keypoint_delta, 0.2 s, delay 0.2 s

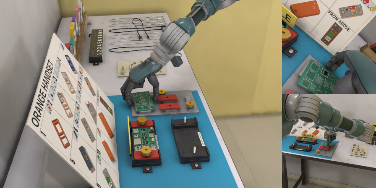R -10 593 895, -1 100 -1, -98 -1 -18, 70, tips 15 4 124, 24 89 125, 6 90 125, -9 40 66, -22 40 59. Base. Camera 616, -1 54 84, 100 2 0

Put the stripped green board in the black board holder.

R500502500493500499508500502t500507500i500494500m500495500r500500500l500500500
